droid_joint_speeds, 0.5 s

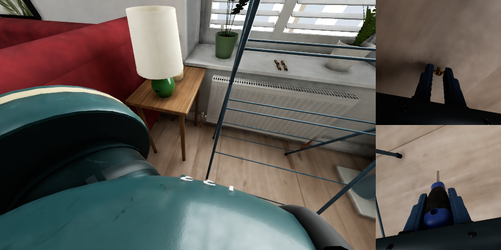R joints 54 38 -126 89 -158 62 -11, 342 -307 206, 30 -36 -88, -92 -36 -16, 32. L joints -4 39 -98 43 -73 -8 38, -28 398 34, -4 -4 -100, 76 -64 0, 18. Torso joints 16. Base. Head 42 48. Camera 88 53 942, 50 45 -74, 67 -74 0

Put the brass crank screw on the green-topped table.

[0.00, 0.00, 0.00, 0.00, 0.00, 0.00, 0.00, 1.00, 0.32, 0.13, -0.42, 0.32, 0.81, -0.10, -0.54, 1.00, 0.000, 0.000, 0.000, 0.000, 0.00, 0.00]
